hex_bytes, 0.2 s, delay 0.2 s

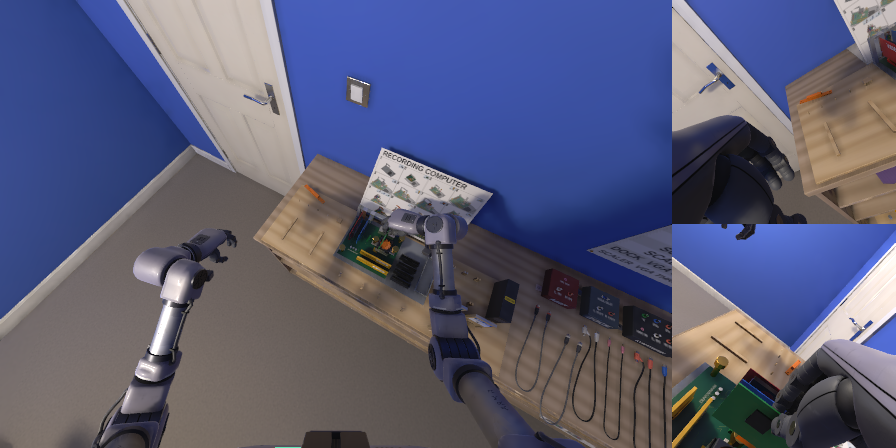R 190 745 303, -16 98 9, -85 -19 48, 0, tips 14 44 123, 21 54 125, 5 54 125, -12 42 56, -28 39 51. L -341 681 213, 0 100 0, -26 0 -96, 32, tips 15 -23 124, 23 -71 125, 5 -70 125, -11 -40 66, -27 -38 59. Base. Head 0 66. Camera 926, 0 91 41, 100 0 0

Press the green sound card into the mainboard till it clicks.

80789494A800800800FFF800800800800800800800800800800800800800800800800800800800800800A9C800800800800800800800800800800800800800800800800800800800800
